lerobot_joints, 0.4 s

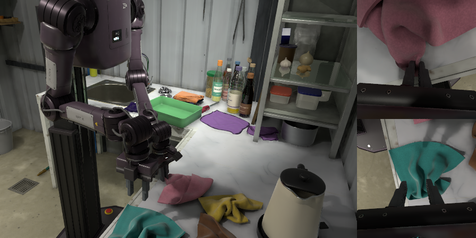R joints -18 -6 20 117 2 -98 -106, 331 -329 132, 0 0 -100, 99 -13 0, 38. L joints 7 -5 -59 71 23 -81 1, 335 -78 15, 7 10 -99, -58 -81 -12, 7. Torso joints 882. Camera 589 -929 676, -22 88 -42, 96 26 5
{"right_j1.pos": -18.5, "right_j2.pos": -6.5, "right_j3.pos": 19.7, "right_j4.pos": 117.3, "right_j5.pos": 2.3, "right_j6.pos": -97.5, "right_j7.pos": -105.6, "right_grip.pos": 34, "left_j1.pos": 6.5, "left_j2.pos": -5.1, "left_j3.pos": -59.2, "left_j4.pos": 71.3, "left_j5.pos": 22.6, "left_j6.pos": -81.0, "left_j7.pos": 1.3, "left_grip.pos": 6, "t1.pos": 882.0}

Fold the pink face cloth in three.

{"right_j1.pos": -18.5, "right_j2.pos": -6.5, "right_j3.pos": 19.7, "right_j4.pos": 117.3, "right_j5.pos": 2.3, "right_j6.pos": -97.5, "right_j7.pos": -105.6, "right_grip.pos": 34, "left_j1.pos": 6.5, "left_j2.pos": -4.8, "left_j3.pos": -58.8, "left_j4.pos": 71.5, "left_j5.pos": 22.4, "left_j6.pos": -81.0, "left_j7.pos": 1.1, "left_grip.pos": 7, "t1.pos": 881.9}
